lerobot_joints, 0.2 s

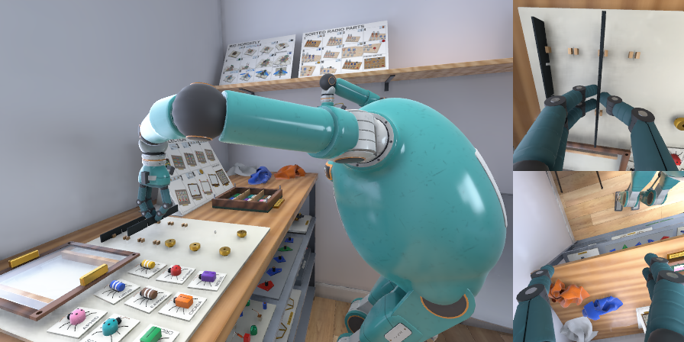R joints 137 116 -77 129 125 -110 -42, 291 -358 245, 0 0 -100, 0 100 0, 126, tips 0 -75 146, 12 74 147, -12 74 147. L joints 103 84 -82 89 -83 78 -140, 560 387 60, 10 1 -99, -97 -20 -10, 0, tips 0 8 145, 12 -8 146, -12 -8 146. Torso joints 413. Base. Camera -43 822 299, 51 -84 -17, -86 -52 -3
{"right_j1.pos": 136.5, "right_j2.pos": 116.5, "right_j3.pos": -77.1, "right_j4.pos": 129.0, "right_j5.pos": 125.1, "right_j6.pos": -109.6, "right_j7.pos": -42.4, "right_grip.pos": 100, "right_thumb_x.pos": 0.0, "right_thumb_y.pos": -74.9, "right_thumb_z.pos": 145.6, "right_index_x.pos": 11.5, "right_index_y.pos": 73.6, "right_index_z.pos": 146.7, "right_middle_x.pos": -11.5, "right_middle_y.pos": 73.6, "right_middle_z.pos": 146.7, "left_j1.pos": 103.5, "left_j2.pos": 84.0, "left_j3.pos": -81.6, "left_j4.pos": 89.0, "left_j5.pos": -82.6, "left_j6.pos": 78.5, "left_j7.pos": -140.0, "left_grip.pos": 0, "left_thumb_x.pos": 0.0, "left_thumb_y.pos": 8.4, "left_thumb_z.pos": 145.0, "left_index_x.pos": 11.5, "left_index_y.pos": -7.7, "left_index_z.pos": 146.3, "left_middle_x.pos": -11.5, "left_middle_y.pos": -7.8, "left_middle_z.pos": 146.1, "t1.pos": 413.5, "forward.pos": 0.0, "left.pos": 0.0, "turn_left.pos": 0.0}

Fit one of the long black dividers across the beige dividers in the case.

{"right_j1.pos": 136.5, "right_j2.pos": 116.5, "right_j3.pos": -77.1, "right_j4.pos": 129.0, "right_j5.pos": 125.1, "right_j6.pos": -109.6, "right_j7.pos": -42.4, "right_grip.pos": 100, "right_thumb_x.pos": 0.0, "right_thumb_y.pos": -74.9, "right_thumb_z.pos": 145.6, "right_index_x.pos": 11.5, "right_index_y.pos": 73.6, "right_index_z.pos": 146.8, "right_middle_x.pos": -11.5, "right_middle_y.pos": 73.6, "right_middle_z.pos": 146.8, "left_j1.pos": 104.6, "left_j2.pos": 84.3, "left_j3.pos": -80.9, "left_j4.pos": 89.4, "left_j5.pos": -82.2, "left_j6.pos": 80.2, "left_j7.pos": -139.7, "left_grip.pos": 0, "left_thumb_x.pos": 0.0, "left_thumb_y.pos": -3.7, "left_thumb_z.pos": 139.2, "left_index_x.pos": 11.5, "left_index_y.pos": 0.5, "left_index_z.pos": 142.6, "left_middle_x.pos": -11.5, "left_middle_y.pos": 1.2, "left_middle_z.pos": 142.2, "t1.pos": 413.5, "forward.pos": -0.1, "left.pos": 0.0, "turn_left.pos": 0.0}
